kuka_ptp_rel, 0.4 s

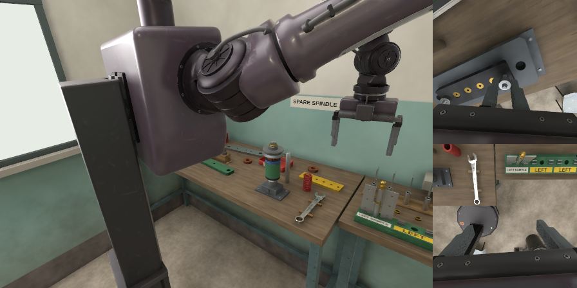R joints 136 54 -132 115 -77 22 -51, 437 -272 318, 0 0 -100, 26 -97 0, 110. L joints 83 71 -127 46 -61 21 -128, 338 697 80, -14 6 -99, -35 -94 -1, 20. Torso joints 870. Base. Camera -155 -492 561, 52 77 -37, 81 -58 -8

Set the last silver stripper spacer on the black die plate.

L: PTP_REL {A1 -2.30, A2 -1.09, A3 0.14, A4 -1.22, A5 1.75, A6 1.19, A7 0.89}
L: GRIP(0.5)
